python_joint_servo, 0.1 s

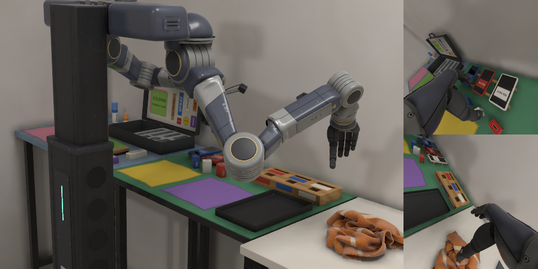R joints 94 53 -58 93 78 -92 -45, 389 -457 203, 0 0 -100, 86 51 0, 96, tips 15 -12 123, 21 106 124, 4 106 125, -13 107 122, -28 104 102. L joints 20 66 -92 94 30 -110 127, 497 107 142, 13 -4 -99, -55 -84 -4, 74, tips 15 -2 124, 24 -92 125, 6 -92 125, -10 -40 66, -21 -39 60. Torso joints 635. Base. Camera -834 -1268 628, 65 72 -25, 74 -67 2
right.servo_j([1.636, 0.921, -1.012, 1.615, 1.357, -1.602, -0.793])
right.gripper.move(0.096)
right.move_thumb(0.015, -0.012, 0.123)
right.move_index(0.021, 0.106, 0.124)
right.move_middle(0.004, 0.106, 0.125)
right.move_ring(-0.013, 0.107, 0.122)
right.move_little(-0.028, 0.104, 0.102)
left.servo_j([0.357, 1.146, -1.604, 1.648, 0.524, -1.914, 2.222])
left.gripper.move(0.074)
left.move_thumb(0.015, -0.002, 0.124)
left.move_index(0.024, -0.092, 0.125)
left.move_middle(0.006, -0.092, 0.125)
left.move_ring(-0.010, -0.040, 0.066)
left.move_little(-0.021, -0.039, 0.060)
torso.move(0.635)
base.move(0.000, 0.000, 0.000)

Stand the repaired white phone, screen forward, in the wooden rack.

right.servo_j([1.636, 0.919, -1.015, 1.619, 1.352, -1.601, -0.788])
left.servo_j([0.271, 1.116, -1.575, 1.508, 0.516, -1.918, 2.331])
left.move_index(0.024, -0.091, 0.125)
left.move_ring(-0.010, -0.041, 0.066)
left.move_little(-0.021, -0.039, 0.059)
